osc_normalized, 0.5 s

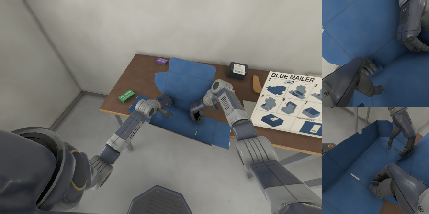R 550 -58 800, -17 -26 -95, -3 96 -26, 0, tips 20 39 123, 20 52 125, 4 48 123, -12 44 120, -27 49 109. L 573 131 814, 25 -13 -96, -95 17 -27, 46, tips 15 -16 125, 21 -78 125, 4 -76 125, -12 -78 122, -28 -80 109. Base. Camera 98 23 1438, 60 18 -78, 30 -96 0

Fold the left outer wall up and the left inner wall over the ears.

[0.000, 0.000, 0.000, 0.000, 0.000, 0.000, 1.00, 0.000, 0.000, 0.000, 0.000, 0.000, 0.000, 0.000, 0.000, 0.000, 0.000, 0.000, 0.000, 0.000, 0.000, 0.000, 0.008, -0.003, -0.001, 0.002, -0.004, -0.002, 0.03, 0.000, 0.001, -0.007, 0.000, 0.000, 0.000, -0.001, -0.010, -0.004, 0.000, 0.000, 0.000, 0.000, 0.000, 0.000, 0.000, 0.000, 0.000]
